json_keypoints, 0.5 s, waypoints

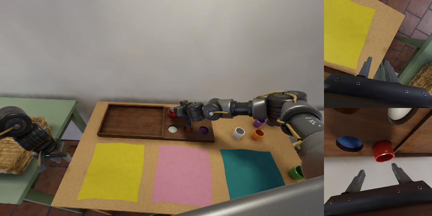R 657 -226 883, 74 15 -66, -19 98 0, 76. L 460 361 891, 0 0 -100, 9 100 0, 35. Base. Head -12 50. Camera 126 -15 1546, 63 -13 -77, -21 -98 0
{"right": {"points": [568.4, -244.3, 961.6, 666.6, -273.3, 882.8, 647.9, -179.2, 883.2]}, "left": {"points": [460.1, 361.2, 1010.8, 462.5, 388.3, 890.8, 457.7, 333.7, 890.9]}, "base": [0.0, 0.0, 0.000], "head": [-0.210, 0.872]}

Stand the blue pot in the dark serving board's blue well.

{"right": {"points": [521.7, -423.5, 967.6, 604.2, -467.9, 878.0, 602.0, -370.1, 881.0]}, "left": {"points": [459.9, 360.5, 1011.3, 462.3, 387.6, 891.3, 457.5, 333.0, 891.4]}}
